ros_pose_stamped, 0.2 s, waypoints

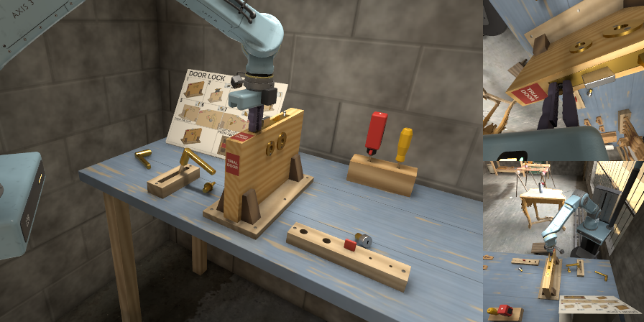R 677 -17 238, 1 0 -100, 91 41 1, 7. Base. Camera 353 -684 486, 36 83 -42, 92 -38 5
pose: {position: {x: 0.6772, y: -0.0170, z: 0.2381}, orientation: {x: 0.545, y: 0.838, z: 0.004, w: 0.002}}
gripper: {position: 0.0075}
base: {forward: 0.0000, left: 0.0000, turn_left: 0.000}

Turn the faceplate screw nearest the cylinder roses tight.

pose: {position: {x: 0.6762, y: -0.0178, z: 0.2371}, orientation: {x: 0.720, y: 0.694, z: 0.001, w: -0.001}}
gripper: {position: 0.0000}
base: {forward: 0.0001, left: 0.0000, turn_left: 0.000}
